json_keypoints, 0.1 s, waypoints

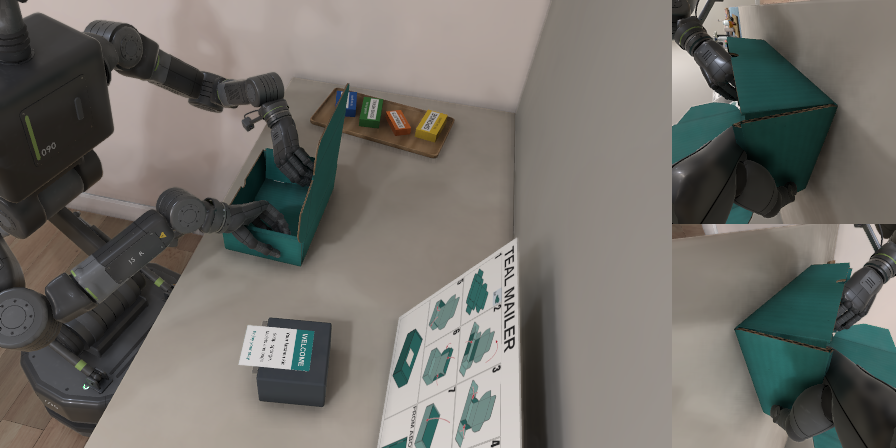R 559 56 833, 78 9 -62, -19 97 -11, 5, tips 15 32 123, 21 52 125, 4 51 125, -13 50 121, -28 51 109. L 513 287 835, 75 20 -63, -21 98 6, 21, tips 13 -31 123, 20 -69 125, 4 -65 125, -12 -62 122, -28 -64 109. Base. Camera 978 -587 1674, -29 64 -71, 89 45 4
{"right": {"points": [465.5, 46.0, 907.3, 561.7, 44.2, 834.6, 556.9, 68.4, 831.8], "thumb": [14.7, 32.1, 123.2], "index": [21.3, 52.3, 124.6], "middle": [4.2, 51.5, 124.8], "ring": [-12.7, 50.1, 121.1], "little": [-27.9, 50.6, 109.3]}, "left": {"points": [423.1, 263.3, 910.4, 509.0, 306.7, 836.0, 517.5, 267.0, 833.7], "thumb": [13.1, -31.2, 123.3], "index": [20.1, -69.1, 125.5], "middle": [3.9, -64.8, 124.8], "ring": [-12.2, -62.3, 121.5], "little": [-28.0, -64.3, 108.9]}, "base": [0.0, 0.0, 0.000]}

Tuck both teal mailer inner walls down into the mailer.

{"right": {"points": [463.7, 43.3, 896.2, 560.3, 43.9, 824.3, 556.5, 63.4, 822.1], "thumb": [16.9, 46.2, 118.2], "index": [20.3, 45.1, 121.4], "middle": [4.6, 47.4, 122.6], "ring": [-12.0, 48.8, 120.6], "little": [-27.8, 50.5, 109.3]}, "left": {"points": [422.8, 262.6, 889.3, 509.7, 307.2, 816.1, 518.6, 263.0, 813.6], "thumb": [14.1, -27.2, 123.3], "index": [20.1, -72.6, 125.5], "middle": [3.9, -68.9, 124.8], "ring": [-12.2, -67.3, 121.5], "little": [-28.0, -69.3, 108.9]}, "base": [-0.3, -0.1, 0.000]}
